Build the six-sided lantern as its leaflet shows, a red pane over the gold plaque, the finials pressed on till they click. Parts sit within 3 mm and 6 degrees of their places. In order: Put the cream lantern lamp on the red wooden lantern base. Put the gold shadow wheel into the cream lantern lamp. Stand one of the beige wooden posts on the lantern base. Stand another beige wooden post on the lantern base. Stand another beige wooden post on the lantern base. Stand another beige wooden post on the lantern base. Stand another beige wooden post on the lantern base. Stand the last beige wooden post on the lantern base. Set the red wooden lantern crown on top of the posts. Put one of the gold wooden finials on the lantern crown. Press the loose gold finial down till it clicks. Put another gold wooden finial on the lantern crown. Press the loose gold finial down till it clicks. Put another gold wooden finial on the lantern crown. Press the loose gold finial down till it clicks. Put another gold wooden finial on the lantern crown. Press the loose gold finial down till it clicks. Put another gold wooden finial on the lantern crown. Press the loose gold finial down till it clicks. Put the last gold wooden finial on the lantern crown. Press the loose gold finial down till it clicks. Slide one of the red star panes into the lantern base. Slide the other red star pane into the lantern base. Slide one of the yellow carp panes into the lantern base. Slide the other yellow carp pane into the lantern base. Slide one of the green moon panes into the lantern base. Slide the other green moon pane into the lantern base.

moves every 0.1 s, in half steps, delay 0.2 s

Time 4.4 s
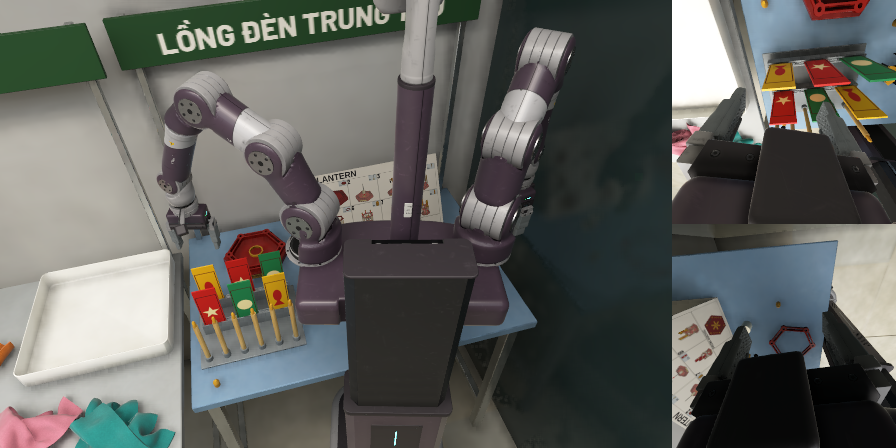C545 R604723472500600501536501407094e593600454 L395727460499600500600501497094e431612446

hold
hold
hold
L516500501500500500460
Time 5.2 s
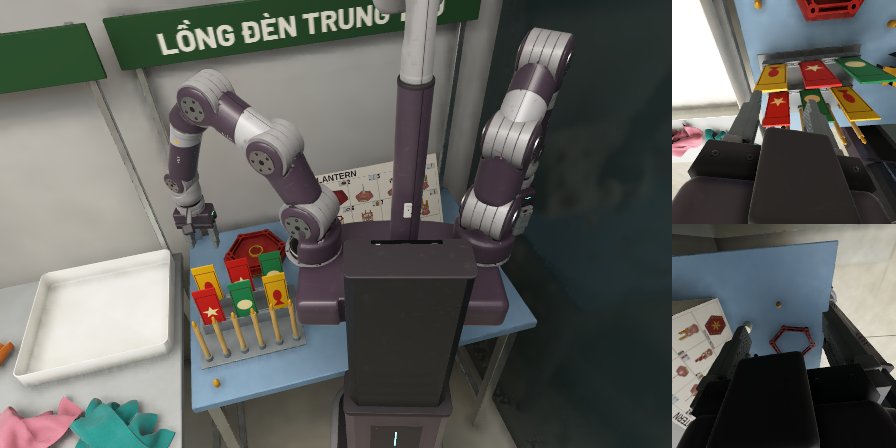C545 R604723473500600500536500407094e593600454 L402729462499600500600501497052e434611448

L605512524500508500500
L606514522500512498500
L606516522500516498500
L605516524502518498500
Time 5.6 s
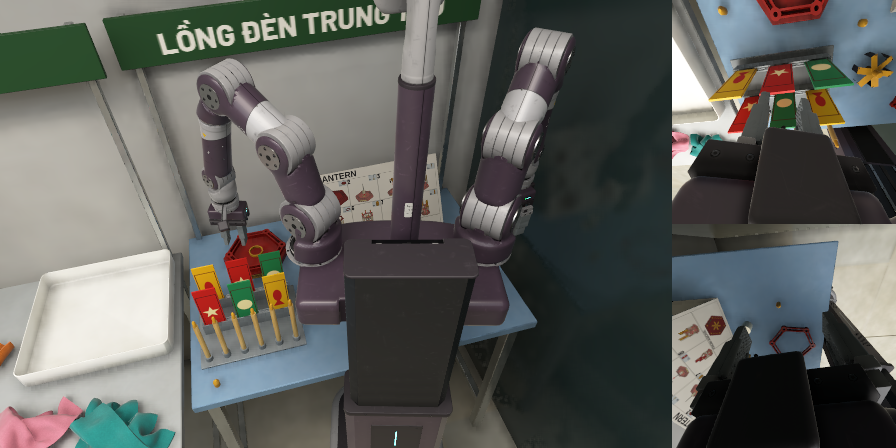C545 R604723473500600500536500407094e593600454 L421731467499600500600501492036e441609452

L603516525502522498500
Re500500502 L603516524500528498500e560510537
Re502500502 L605516526500530498500e575516524
Re502500502 L605518524500532498500e581520515
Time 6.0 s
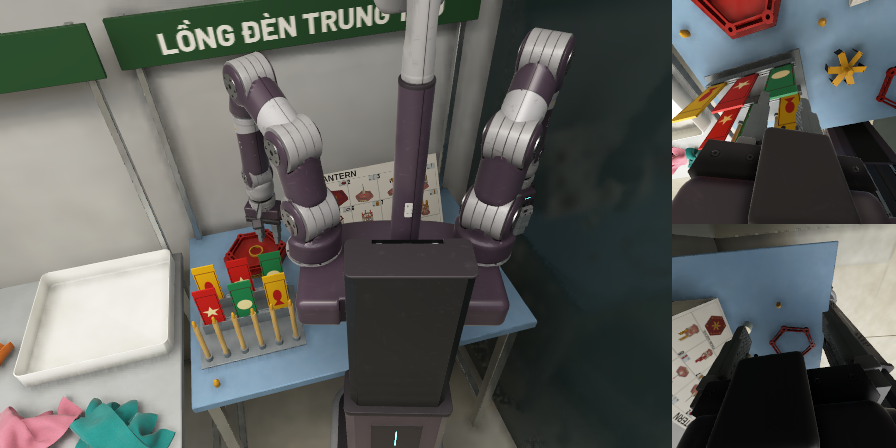C545 R604723473500600500536500407094e593600454 L444735473499600500597501477036e451609461

Re502500502 L603518524500534498500e582522511
Re501500504 L603518525500536498500e579520512
Re501500504 L603518527500536498500e578520516
Re501500504 L601518527500534500500e579520514
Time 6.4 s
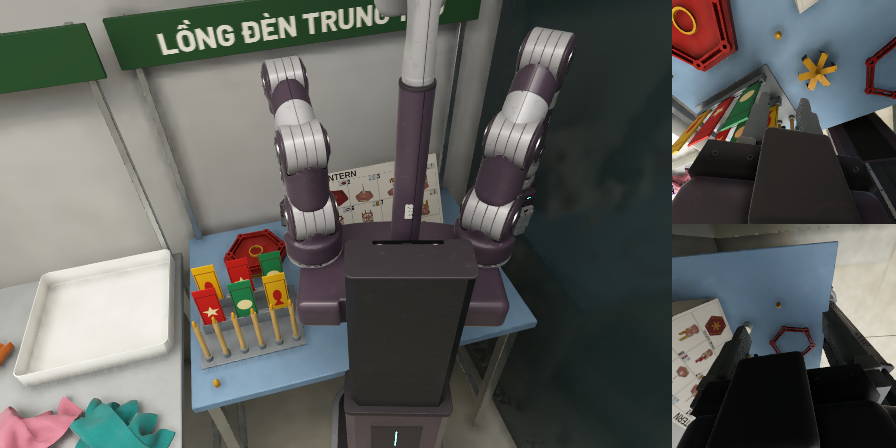C545 R604723473500600500536500407094e593600454 L470740480500600500587501451036e472614467

L603516527500530500500
L605516526502528498500
L605518524501524496500
L605518524501520496500
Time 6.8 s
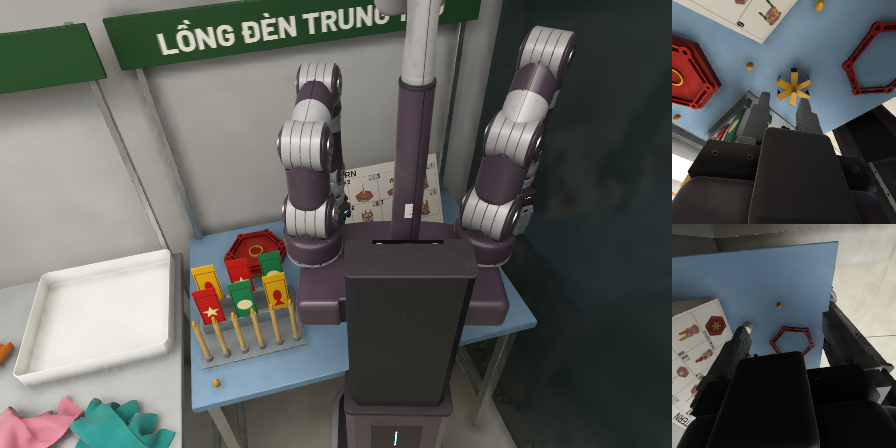C545 R604723473500600500536500407094e593600455 L489744485498600500575501434036e485618469

L605518524500518498500
L605518524500514498500
L606518522501510496500
L606518522501508496500
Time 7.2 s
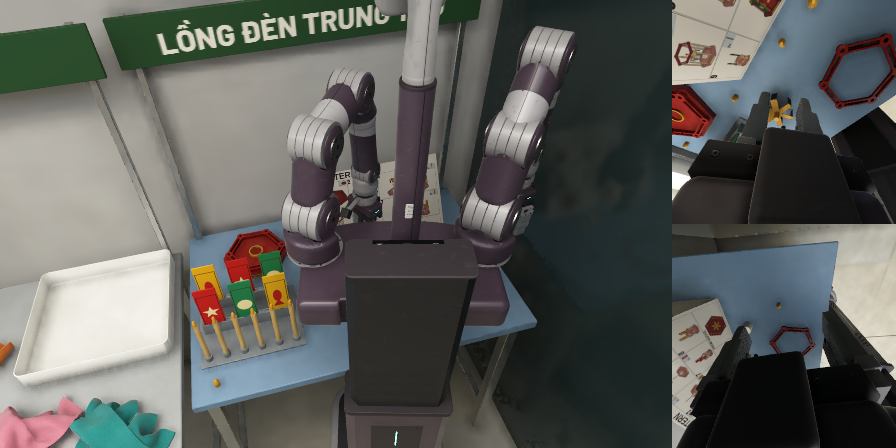C545 R604723473500600500536500407094e593600455 L515749491498600500564501423036e505625472

L604516522
L604516522
L602516521
L588514518
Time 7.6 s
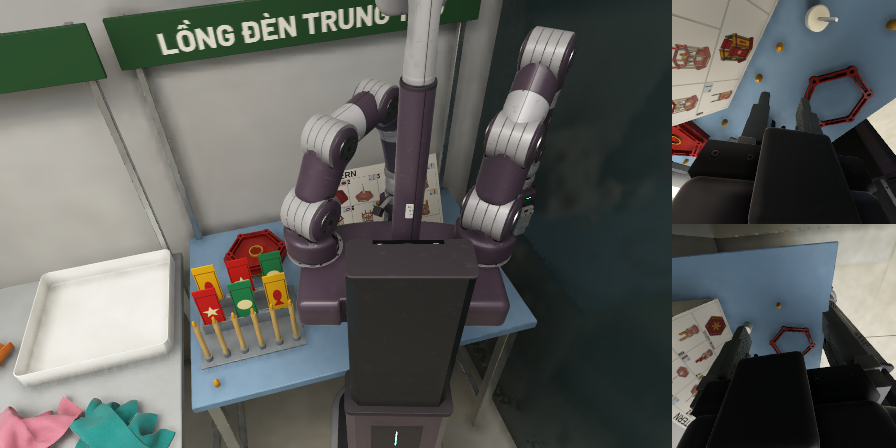C545 R605723473500600500536500407094e593600455 L535752495499600500561501421036e516630472

L571510513500498498500
L551506509
L535504507
L518502504
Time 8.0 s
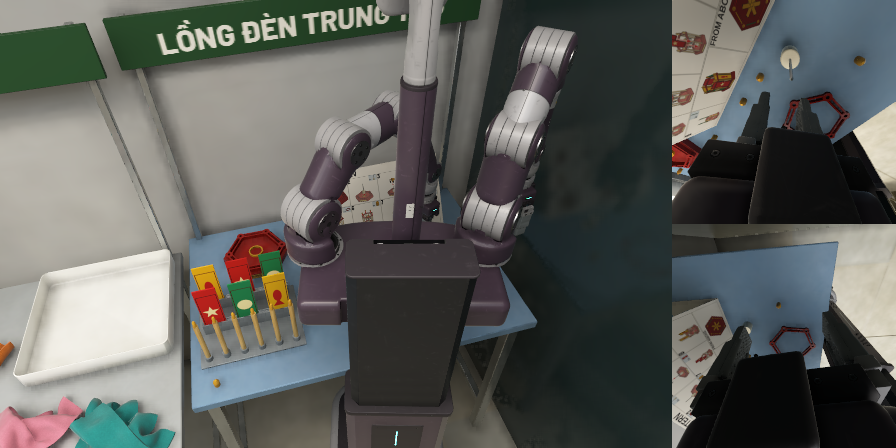C545 R605723473500600500536500407094e593600455 L554755499499600500562501421036e527640472

hold
hold
hold
hold
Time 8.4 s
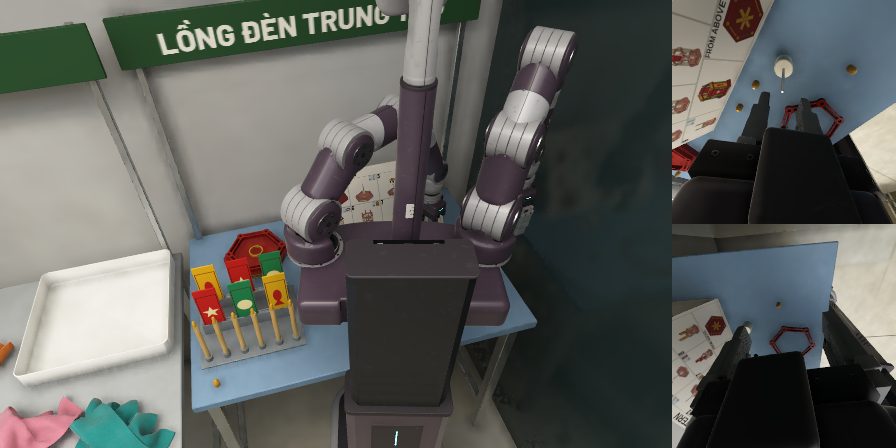C545 R605723473500600500536500407094e593600455 L557756500499600500562500421036e528641472

hold
L496498497
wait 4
L500502500
L500506502
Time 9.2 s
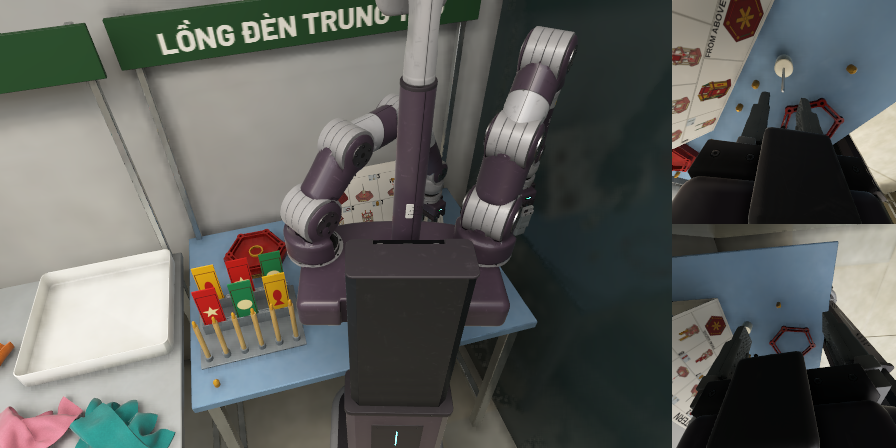C545 R605723473500600500536500407094e593600455 L556756500500600500562500421036e528641472

L502508502
L502506502
L502506502
L500508502
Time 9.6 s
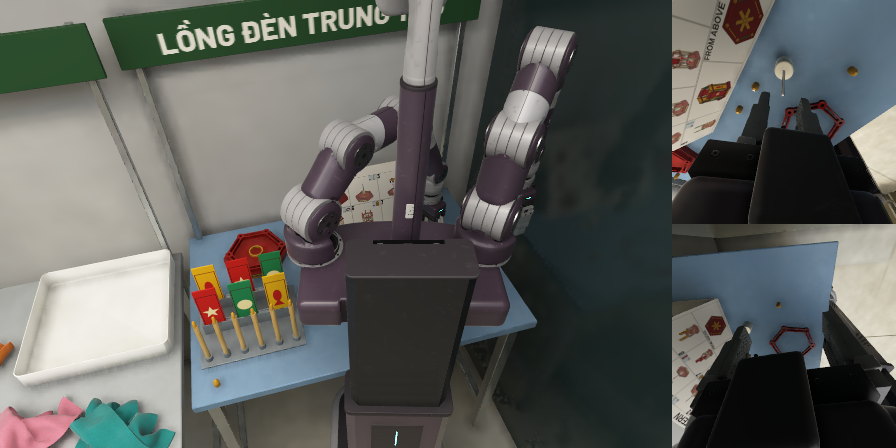C545 R605723473500600500536500407094e593600455 L557758500500600500562500421036e529643473

L500508500
L502506500500498498500
L502508502
L500508502
